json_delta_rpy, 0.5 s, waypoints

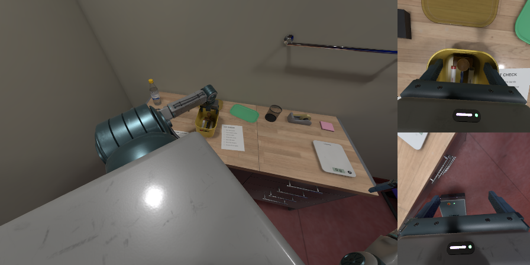R 725 -239 214, 0 0 -100, 0 -100 0, 110. L 520 603 93, 22 22 -95, 71 -71 0, 92. Camera 95 65 748, 32 51 -80, 85 -53 0

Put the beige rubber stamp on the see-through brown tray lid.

{"right": {"rotation": {"roll": 0.1, "pitch": -0.1, "yaw": 0.0}}, "left": {"position": {"x": 0.0, "y": -0.5, "z": -30.0}, "rotation": {"roll": -0.2, "pitch": 0.1, "yaw": 0.0}, "grip": 0.76}}
